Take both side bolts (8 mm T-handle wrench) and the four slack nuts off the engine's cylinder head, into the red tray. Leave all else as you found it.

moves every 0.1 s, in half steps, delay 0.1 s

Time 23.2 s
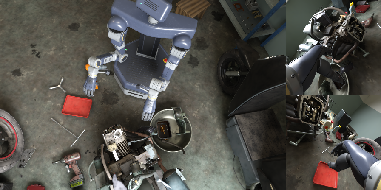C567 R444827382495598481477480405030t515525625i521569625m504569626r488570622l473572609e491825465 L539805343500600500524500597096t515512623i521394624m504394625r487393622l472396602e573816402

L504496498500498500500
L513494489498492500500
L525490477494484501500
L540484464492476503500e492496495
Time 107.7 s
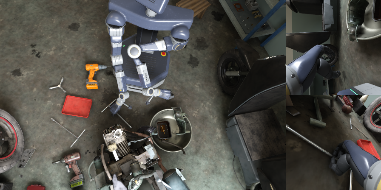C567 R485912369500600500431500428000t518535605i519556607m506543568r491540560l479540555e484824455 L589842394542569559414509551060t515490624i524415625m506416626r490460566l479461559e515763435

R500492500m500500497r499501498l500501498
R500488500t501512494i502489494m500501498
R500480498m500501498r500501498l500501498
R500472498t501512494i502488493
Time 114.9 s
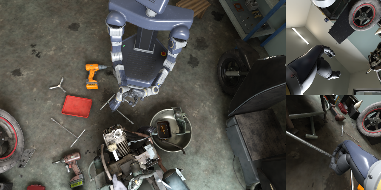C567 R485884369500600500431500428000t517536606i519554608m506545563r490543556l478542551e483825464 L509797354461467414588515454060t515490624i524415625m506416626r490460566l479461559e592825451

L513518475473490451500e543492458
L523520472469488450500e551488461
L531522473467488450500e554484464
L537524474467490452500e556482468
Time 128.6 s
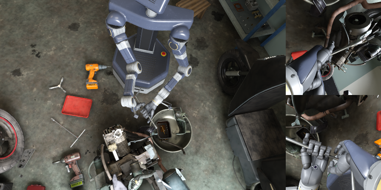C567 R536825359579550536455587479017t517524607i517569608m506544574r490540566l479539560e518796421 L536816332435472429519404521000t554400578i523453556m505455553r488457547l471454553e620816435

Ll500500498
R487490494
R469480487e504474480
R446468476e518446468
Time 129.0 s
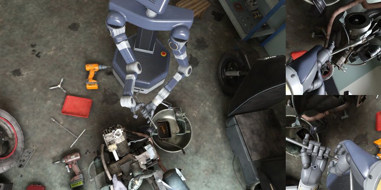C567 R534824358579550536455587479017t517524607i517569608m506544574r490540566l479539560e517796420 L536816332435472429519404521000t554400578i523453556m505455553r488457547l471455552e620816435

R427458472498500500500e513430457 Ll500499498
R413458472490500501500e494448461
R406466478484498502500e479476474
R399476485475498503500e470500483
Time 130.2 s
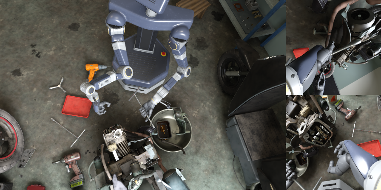C567 R472810347576564508453563438017t517524607i517569608m506544574r490540566l479539560e501788407 L531812334435474429522404516000t554400578i523453556m505455553r488458547l471456549e618816433

R396490495468500502500 L441446522517506506500
R396490495468500502500 L441446520517506506500
R396488495468500502500 L441444520517506506500l500499498e483474434
R396488493468500502500 L441446522517506506500e481470432
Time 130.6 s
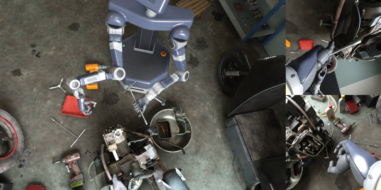C567 R449808344575566493453545424017t517524607i517569608m506544574r490540566l479539560e488787404 L518801339433480429526404503000t554400578i523453556m505455553r488458547l471456549e612814423

R396488493468500502500 L441446522517504506500e475470433
R396490495468500502500 L442452518515504506500e469470436
R396488495468500502500 L440456514513504506500e466468442
R396490495468500502500 L440462512513504506500
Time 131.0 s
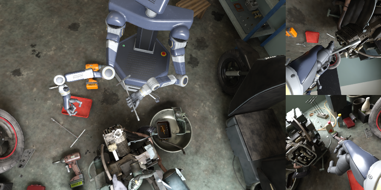C567 R426806342574563477453525415017t517524607i517569608m506544574r490540566l479539560e471784403 L505790343431485429530405491000t554400578i523453556m505455553r488458547l471457548e607808408

R398488493467500504500 L439466509513504506500
R414490495474500503500 L437474505512502503500
R438492497480500502500 L434480501512500503500
R466496498488500501500 L434486497510500503500
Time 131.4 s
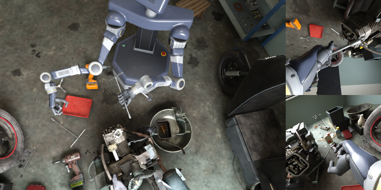C567 R405804340573558465454506412017t517524607i517569608m506544574r490540566l479539560e452778407 L490784344430489429533407482000t554400578i523453556m505455553r488458547l471457548e597801398

L432492495508500503500
L431500490506500501500
L431504486506498501500
L429510484506498501500
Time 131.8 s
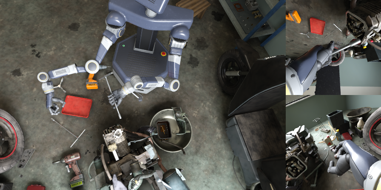C567 R402804340573557463453502412017t517524607i517569608m506544574r490540566l479539560e447777409 L475784342431491428534409478000t554400578i523453556m505455553r488458547l471457548e585795392

L427514484504498500500
L428516482504496500500l499499498
L428516480504496500500
L428516480504496500500
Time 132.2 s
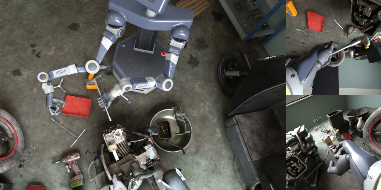C567 R402804340573557463453502412017t517524607i517569608m506544574r490540566l479539560e448777409 L459787338433493426535409477000t554400578i523453556m505455553r488458547l471457547e571790390

L428516480
L439512483504498500500
L457508489l500499498
L479504494
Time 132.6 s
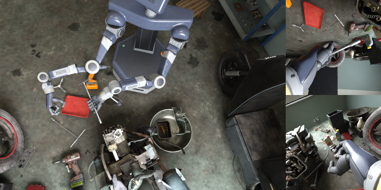C567 R402804340573557463453502412017t517524607i517569608m506544574r490540566l479539560e448777409 L444791334435494425536410476000t554400578i523453556m505455553r488458547l470457547e557783392

L494500497
hold
hold
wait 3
R502496500 L504498500
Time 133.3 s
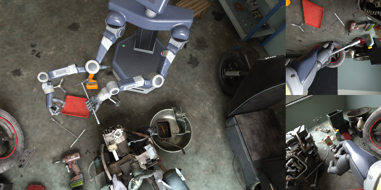C567 R402804340573557463453502412017t517524607i517569608m506544574r490540566l479539560e448777409 L442791333434494425536410476000t554400578i523453556m505455553r488458547l470457546e554781392

hold
hold
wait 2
R500496502500502502500
R496492502
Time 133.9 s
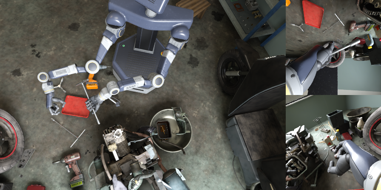C567 R402804340573557463453502412017t517524607i517569608m506544574r490540566l479539560e448777409 L442791333434494425536410476000t554400578i523453556m505455553r488458547l470457546e554781392

R490488501498502504500
R484484502497502506500e489504509
R482478502497504508500e487512513
R480476502495504508500e484510514
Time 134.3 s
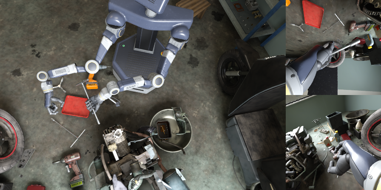C567 R400802340571559461452500412017t517524607i517569608m506544574r490540566l479539560e447777409 L442791333434494425536410476000t554400578i523453556m505455553r488458547l470457546e554781392

R478472502495504508500e482508516 L502496502502498500500
R478472500495504508500e480510520
R478470500495504510500e479512522
R482468500495504510500e479514524
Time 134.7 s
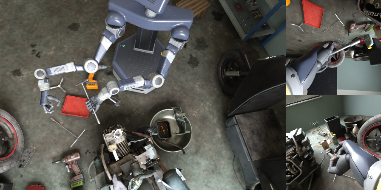C567 R395797340566562457449495414017t517524607i517569608m506544574r490540566l479539560e443779413 L442791333435494424536410476000t554400578i523453556m505455553r488458547l470457546e554781392

R486470498495504508500e477514526
R490474497495502508500e477514530
R496480498495500506500e475512529
R502484498496498504500e474512531
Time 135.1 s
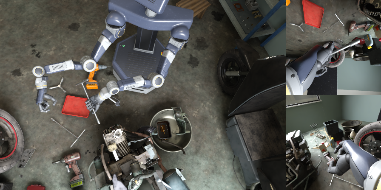C567 R391791339561564454448489415017t517524607i517569608m506544574r490540566l479539560e438782418 L442791333435494424536410476000t554400578i523453556m505455553r488458547l470457546e554781392

R506490497498498502500e476512532
R511498495500498500500e476510532
R515504496500496498500e478508534
R518510500500496496500e478510534
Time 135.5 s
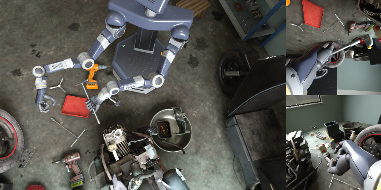C567 R392789338561565454450487415017t517524607i517569608m506544574r490540566l479539560e433785425 L442791333435494424536410476000t554400578i523453556m505455553r488458547l470457546e554781392

R520516500503496494500e480508532
R520520500503496492500e483506530
R520524502505496492500e485504529
R520526504505498490500e487504527
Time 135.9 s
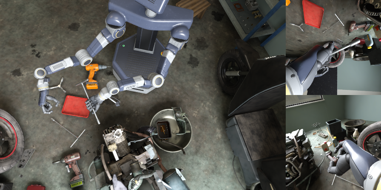C567 R396793337565563457452490413017t517524607i517569608m506544574r490540566l479539560e429787432 L442791333435494424536410476000t554400578i523453556m505455553r488458547l470457546e554781392

R519526506505498490500e489504525
R517524506505498490500e490502521
R515522506505498492500e492502517
R511520507503500492500e494502515
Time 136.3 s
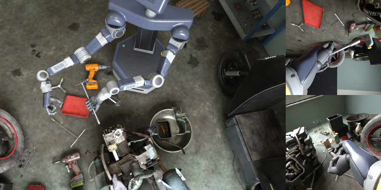C567 R400799338570560461453497412017t517524607i517569608m506544574r490540566l479539560e426788438 L442791333435494424536410476000t554400578i523453556m505455553r488458547l470457546e554781392

R510516505503500494500e497500512
R508512505502500496500e497500508
R508506503e498500504
hold
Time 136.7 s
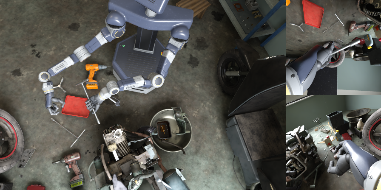C567 R402803339573558463453502412017t517524607i517569608m506544574r490540566l479539560e425788441 L442791333435494424536410476000t554400578i523453556m505455553r488458547l470457546e554781392

R502498502500500500500
R500498502
hold
hold
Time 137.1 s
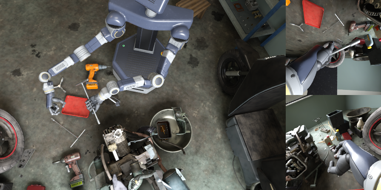C567 R402804340573557463453502412017t517524607i517569608m506544574r490540566l479539560e425788441 L442791333435494424536410476000t554400578i523453556m505455553r488458547l470457546e554781392

hold
Rt501501500i500501501
Rt518510503i499514506m500500510r500500502
Rt540528499i500534510m498517538r499503524l500498508
Rt546546486i503560495m497564549r495536552l495512534
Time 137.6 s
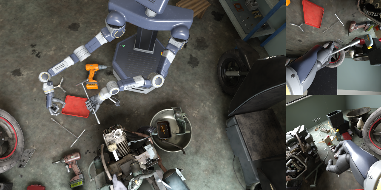C567 R402804340573558463453502412016t529530609i516579613m506543582r490540568l479539560e425788441 L442791333435494424536410476000t554400578i523453556m505455553r488458547l470457546e554781392

Rt529556472i510555483m498598521r493589537l485551542
Rt500554466i509534481m501588486r494593506l480580515
Rt490533477i506512490r497563479l485565491
Ri502501498m501510492r500516490l494528486
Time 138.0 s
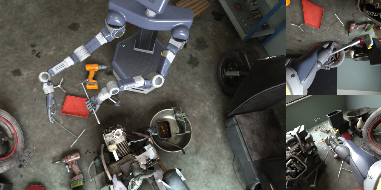C567 R402804340573558463453502412033t567596577i525641599m504646610r483630610l461604600e425788441 L442791333435494424536410476000t554400578i523453556m505455553r488458547l470457546e554781392

Rt495503499i500488509m500494505r500501499l499508493
Rt501498503i498466514m500472514r501485509l501498502
Rt504495505i498451507m500451511r503465511l505480509
Rt505494505i498458498m500449499r503454505l508461508
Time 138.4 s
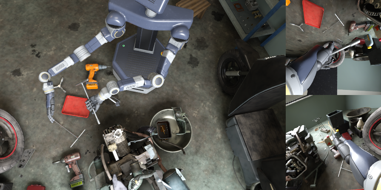C567 R402804340573558463453502412006t560601575i524616612m505630618r483628610l459616591e425788441 L442791333435494424536410476000t554400578i523453556m505455553r488458547l470457546e554781392

Rm500465491r503459494l507460498
Rt502498501i500490496r501478493l504475494
Rt501499501i500495497
Rr500497497l501496497
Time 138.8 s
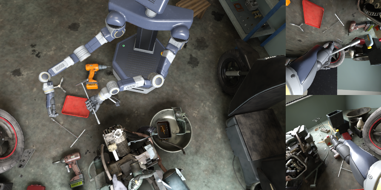C567 R402804340573558463453502412000t564596579i523582606m505585611r487580608l467571593e425788441 L442791333435494424536410476000t554400578i523453556m505455553r488458547l470457546e554781392

L502498498
L507502489
L513508477502500502500
L518514464501500506500
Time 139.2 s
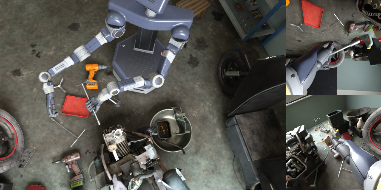C567 R402804340573558463453502412000t565596580i523580605m505584611r487578605l468569591e425788441 L443792331435494424536410476000t554400578i523453556m505455553r488458547l470457546e554781392

L523520456499500506500
L528520451499500506500
L525518454499500506500
L518512468
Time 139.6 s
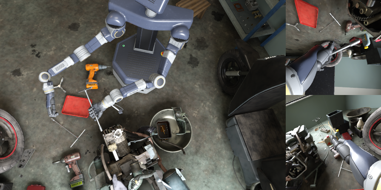C567 R402804340573558463453502412000t565596580i523580605m505584611r487578605l468569591e425788441 L448796321435490424540411477000t554400578i523453556m505455553r488458547l470457546e556782391

L510506483502498502500
L505500494
hold
hold
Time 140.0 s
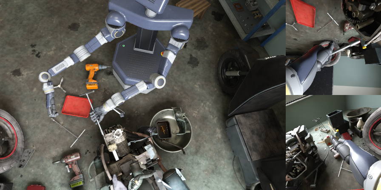C567 R402804340573558463453502412000t565596580i523580605m505584611r487578605l468569591e425788441 L449798318436489424542412478000t554400578i523453556m505455553r488458547l470457546e557782391

hold
hold
hold
L500496504
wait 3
L507500495
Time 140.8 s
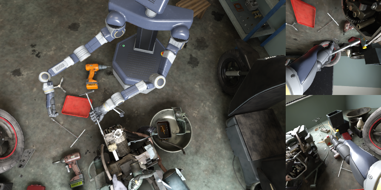C567 R402804340573558463453502412000t565596580i523580605m505584611r487578605l468569591e425788441 L449798318436489424542412478000t554400578i523453556m505455553r488458547l470457546e557782391

L509504487
L512506483
L510504485
L507502489
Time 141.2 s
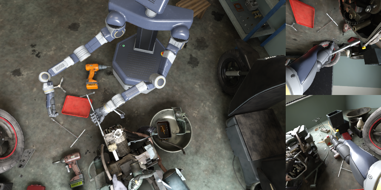C567 R402804340573558463453502412000t565596580i523580605m505584611r487578605l468569591e425788441 L451800315436489424542412478000t554400578i523453556m505455553r488458547l470457546e557782391

L505500494
L504500496
L504500496
L506498499
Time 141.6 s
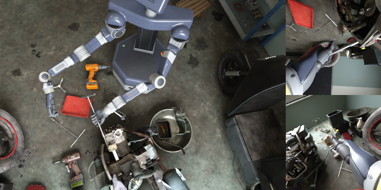C567 R402804340573558463453502412000t565596580i523580605m505584611r487578605l468569591e425788441 L452801313436489424542412478000t554400578i523453556m505455553r488458547l470457546e557782391

L506496501
L508498503
hold
L502498500
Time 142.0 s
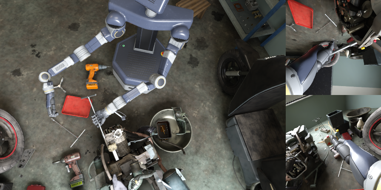C567 R402804340573558463453502412000t565596580i523580605m505584611r487578605l468569591e425788441 L452801313436489424542412478000t554400578i523453556m505455553r488458547l470457546e557782391

L498498500
L496496500
L496496498
L496496498
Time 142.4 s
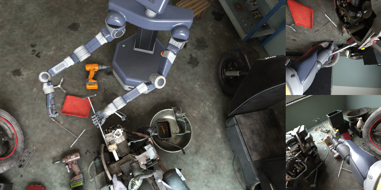C567 R402804340573558463453502412000t565596580i523580605m505584611r487578605l468569591e425788441 L452801313436489424542412478000t554400578i523453556m505455553r488458547l471457546e557782391

hold
hold
L504498500
L506498501
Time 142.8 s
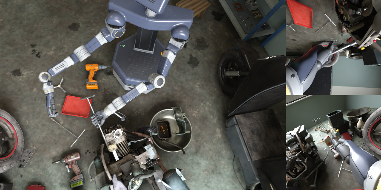C567 R402804340573558463453502412000t565596580i523580605m505584611r487578605l468569591e425788441 L451801312436489424542412478000t554400578i523453556m505455553r488458547l471457546e555781391

L508500501
L506498501
L504498498
hold
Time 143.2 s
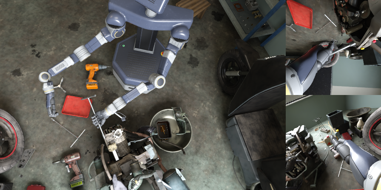C567 R402804340573558463453502412000t565596580i523580605m505584611r487578605l468569591e425788441 L452801312436489424542412478000t554400578i523453556m505455553r488458547l470457546e556781391

hold
hold
R517488506498496498500
R535476510496492498500
R555462516496486496500
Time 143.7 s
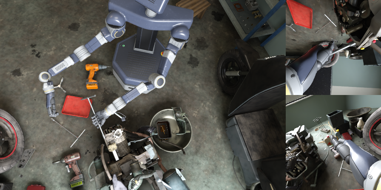C567 R404803340574557463454502411000t565596580i523580605m505584611r487578605l468569591e425789442 L452802312436489424542412478000t554400578i523453556m505455553r488458547l470457546e556781391

R570452522495480493500
R578446525493480493500
R580446523493480493500
R580446523493478491500e505512507
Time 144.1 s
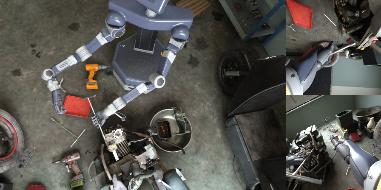C567 R418794344580553471465500406000t565596580i523580605m505584611r487578605l468569591e427793445 L452801312436489424542412478000t554400578i523453556m505455553r488458547l470457546e556781391

R580448523493478491500
R580448525493478493500
R580448523493478493500
R576456518495482493500
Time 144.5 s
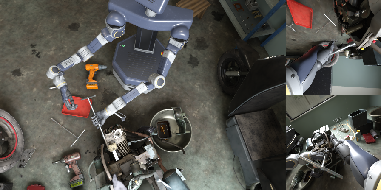C567 R435782350586547481481496402000t565596580i523580605m505584611r487578605l468569591e429796446 L452801312436489424542412478000t554400578i523453556m505455553r488458547l470457546e556781391

R573468516497484494500
R569482514496488496500e514514502
R565496509496492496500e515518506
R562508505498496498500
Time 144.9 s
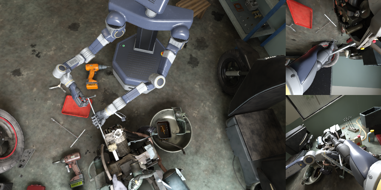C567 R452775354590543490492494401000t565596580i523580605m505584611r487578605l468569591e432799445 L452801311436489424542412478000t554400578i523453556m505455553r488458547l470457546e556781391

R558520502
R550520503
R542518507
R527510509
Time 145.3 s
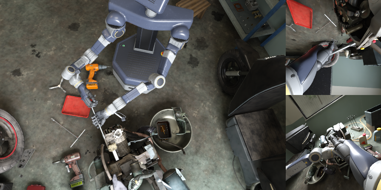C567 R464779355590542492494493400000t565596580i523580605m505584611r487578605l468569591e437804447 L452801312436489424542412478000t554400578i523453556m505455553r488458547l470457546e556781391

R513504509
R505500507
hold
R502500502
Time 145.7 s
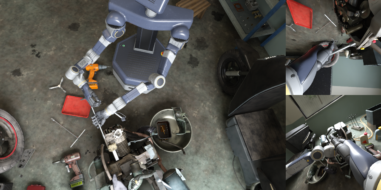C567 R467780356590542491494493400000t565596580i523580605m505584611r487578605l468569591e439807448 L452802312436489424542412478000t554400578i523453556m505455553r488458547l470457545e556781391

Ri499489494m500487494r501488494l502491495
Ri499487493m500485492r501486492l502489494
Ri500488492m500486492r501487492l501490493
Ri500490491m500489490r500489490l501492492
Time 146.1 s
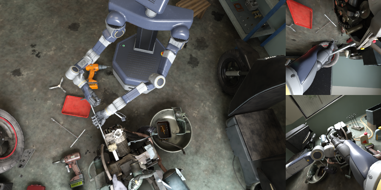C567 R468781356590542492494493400000t565596580i522569598m505571604r488566599l470559586e439807448 L452802312436489424542412478000t554400578i523453556m505455553r488458547l470457545e556781391

Ri500491491m500490489r500491490l501493491
Ri500492490m500492489r500492489l501494491
Ri500494490m500493489r500494489l500496491
Ri500494490m500493488r500494489l500496491
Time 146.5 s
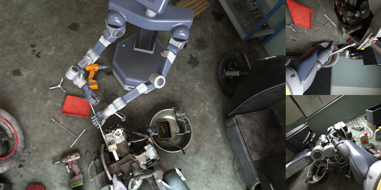C567 R468781356590542492494493400000t565596580i523557586m505559590r488554585l470550574e439807448 L452802312436489424542412478000t554400578i523453556m505455553r488458547l470457545e556781391

Ri500494489m500493488r500494488l500496491
Ri500494489m500494488r500495488l500496491
Ri500497493m500496493r500497493
Rt499500500i500501500m501500500r500500501l500500501
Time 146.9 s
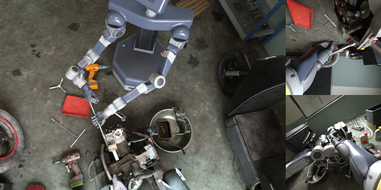C567 R468781356590542492494493400000t565596580i522550572m505550574r488547569l471545562e439807448 L452802312436489424542412478000t554400578i523453556m505455553r488458547l470457545e556781391

Ri500500499m500500499r500500499l500501500
Ri500500499r500500499
Rt497501500r500500499l500500499
Rt496502499i500500498m500500498r500500498l500500499
